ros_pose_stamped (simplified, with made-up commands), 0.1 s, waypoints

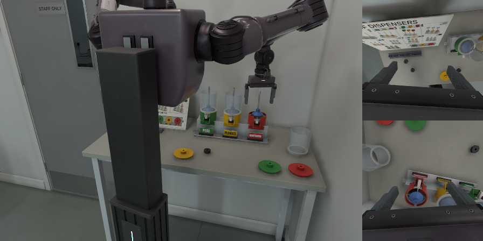R 520 -265 1103, 1 1 -100, -46 89 0, 110. L 559 247 1261, 0 0 -100, 0 -100 0, 110. Base. Camera -650 -433 1491, 82 41 -39, 44 -90 -2
right_pose: {position: {x: 0.5203, y: -0.2647, z: 1.1027}, orientation: {x: -0.237, y: 0.972, z: 0.003, w: 0.004}}
right_gripper: {position: 0.1096}
left_pose: {position: {x: 0.5586, y: 0.2465, z: 1.2607}, orientation: {x: 1.000, y: 0.000, z: 0.000, w: 0.001}}
left_gripper: {position: 0.1100}
base: {forward: 0.0000, left: 0.0000, turn_left: 0.000}

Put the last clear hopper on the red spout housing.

right_pose: {position: {x: 0.5140, y: -0.3072, z: 1.0813}, orientation: {x: -0.232, y: 0.973, z: 0.003, w: 0.003}}
left_pose: {position: {x: 0.5584, y: 0.2471, z: 1.2608}, orientation: {x: 1.000, y: 0.000, z: -0.002, w: 0.002}}
base: {forward: 0.0001, left: 0.0002, turn_left: 0.001}
